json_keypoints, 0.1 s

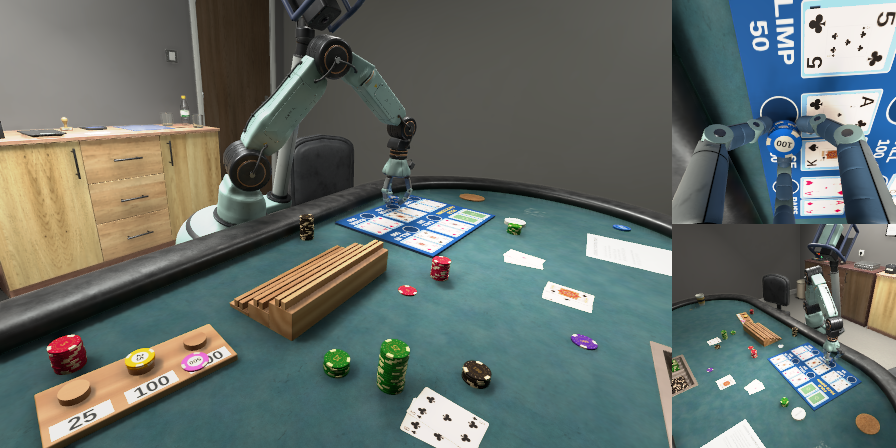R 225 439 796, 0 -1 -100, 79 -61 1, 34, tips 0 -24 147, 22 12 146, -23 14 146. Base. Camera 776 -656 1148, -55 76 -35, 80 60 5
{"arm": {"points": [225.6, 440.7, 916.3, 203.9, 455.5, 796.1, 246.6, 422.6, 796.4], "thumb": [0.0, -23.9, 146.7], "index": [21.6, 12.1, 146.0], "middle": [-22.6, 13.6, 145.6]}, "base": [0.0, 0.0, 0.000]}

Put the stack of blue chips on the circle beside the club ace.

{"arm": {"points": [225.4, 449.8, 910.3, 209.7, 461.1, 790.2, 240.6, 437.2, 790.3], "thumb": [0.0, -20.6, 145.3], "index": [19.0, 10.7, 146.0], "middle": [-19.5, 11.1, 144.3]}, "base": [-0.1, 0.1, 0.000]}
